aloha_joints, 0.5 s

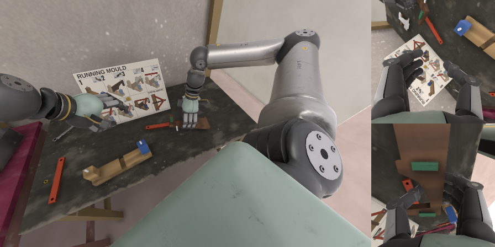R joints 116 69 -121 119 -71 18 -14, 420 -303 86, -7 26 -96, -89 42 18, 36, tips 0 -27 143, 23 28 146, 0 26 146, -23 24 146. L joints 104 32 -79 122 -68 0 112, 483 -43 269, 30 -52 -80, -21 79 -58, 42, tips 0 31 145, 23 -29 147, 0 -29 147, -23 -29 147. Torso joints 688. Base. Camera 113 -49 587, 48 -39 -79, -63 -78 0
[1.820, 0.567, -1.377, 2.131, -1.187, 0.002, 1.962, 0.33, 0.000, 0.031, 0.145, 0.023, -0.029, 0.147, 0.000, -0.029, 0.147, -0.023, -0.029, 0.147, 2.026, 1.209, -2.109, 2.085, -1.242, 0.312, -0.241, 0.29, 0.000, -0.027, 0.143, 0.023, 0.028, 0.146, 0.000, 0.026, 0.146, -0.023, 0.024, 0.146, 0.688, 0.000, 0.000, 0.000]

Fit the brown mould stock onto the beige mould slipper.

[1.749, 0.611, -1.343, 2.164, -1.139, -0.039, 1.872, 0.33, 0.000, 0.031, 0.145, 0.023, -0.029, 0.147, 0.000, -0.029, 0.147, -0.023, -0.029, 0.147, 1.883, 1.023, -1.961, 1.824, -1.093, 0.560, 0.346, 0.17, 0.000, 0.014, 0.121, 0.023, 0.001, 0.137, 0.000, 0.002, 0.137, -0.023, 0.004, 0.138, 0.688, 0.000, 0.000, 0.000]
